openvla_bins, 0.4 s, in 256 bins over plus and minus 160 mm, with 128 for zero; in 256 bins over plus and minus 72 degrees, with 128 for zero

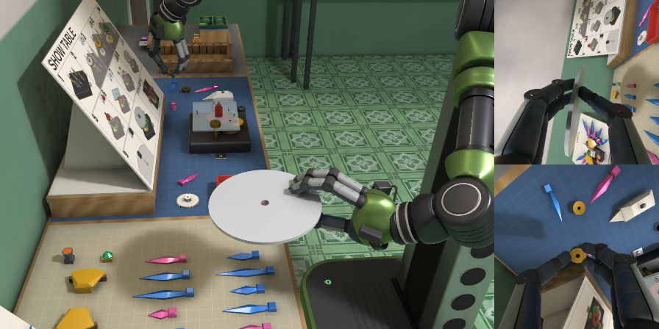R -205 -254 1331, -1 83 55, 94 19 -27, 14, tips 0 -16 144, 12 16 146, -12 14 146. L 80 39 751, -91 -36 20, -18 78 60, 0, tips 0 9 144, 12 -7 146, -12 -6 146. Base. Camera 625, 2 -83 -56

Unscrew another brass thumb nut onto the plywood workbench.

122 156 160 128 129 128 1 128 128 128 128 128 128 128 128 128 128 128 128 128 128 128 0 128 128 128 128 128 128 128 128 128 128 128 128
